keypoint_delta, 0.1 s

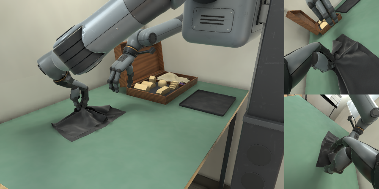R -70 325 975, 1 100 1, -69 1 -73, 60, tips 17 8 124, 27 85 124, 6 85 124, -13 40 66. L -236 396 910, 1 100 0, -54 1 -84, 0, tips 17 -42 122, 24 -57 124, 6 -54 123, -14 -43 57. Base. Camera 1224, 1 34 94, 100 -4 0

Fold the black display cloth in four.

R498501496507499507495499493t500495500i500505500m500505500r500501500 L500500500t503477489i499514494m500511494r500500500 B500500500
